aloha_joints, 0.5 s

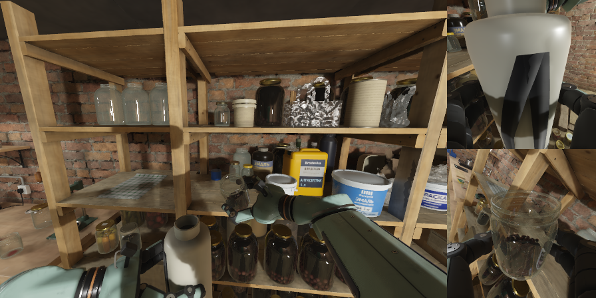R joints 69 -41 62 119 78 69 -54, 536 12 141, 67 70 -23, 71 -52 48, 78, tips 0 -50 176, 15 49 178, -15 52 178. L joints -67 -51 -37 142 -16 30 48, 371 125 29, 50 -83 -24, -86 -51 0, 100, tips 0 63 177, 15 -60 178, -15 -59 178. Torso joints 525. Camera 63 9 392, 98 9 -18, 9 -100 0
[-1.168, -0.890, -0.651, 2.475, -0.285, 0.528, 0.829, 0.66, 0.000, 0.063, 0.177, 0.015, -0.060, 0.178, -0.015, -0.059, 0.178, 1.198, -0.708, 1.087, 2.071, 1.359, 1.211, -0.945, 0.51, 0.000, -0.050, 0.176, 0.015, 0.049, 0.178, -0.015, 0.052, 0.178, 0.525]

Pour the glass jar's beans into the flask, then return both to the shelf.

[-1.164, -0.888, -0.645, 2.473, -0.284, 0.529, 0.832, 0.56, 0.000, 0.040, 0.176, 0.015, -0.041, 0.177, -0.015, -0.039, 0.177, 0.983, -0.801, 0.964, 2.096, 1.379, 1.122, -1.096, 0.41, 0.000, -0.026, 0.172, 0.015, 0.032, 0.176, -0.015, 0.033, 0.176, 0.525]
